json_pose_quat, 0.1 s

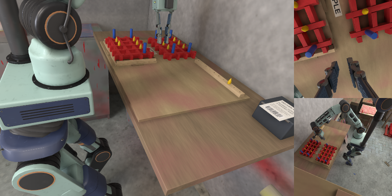R 474 254 994, 0 -22 -98, 100 0 0, 24. Base. Camera 64 -506 1273, 35 73 -59, 93 -36 10
{"arm": {"position": [0.474, 0.254, 0.994], "rotation": [0.079, 0.703, 0.702, -0.077], "gripper": 0.024}, "base": [0.000, 0.000, 0.000]}

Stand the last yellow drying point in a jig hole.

{"arm": {"position": [0.504, 0.214, 0.988], "rotation": [0.066, 0.704, 0.704, -0.066]}}
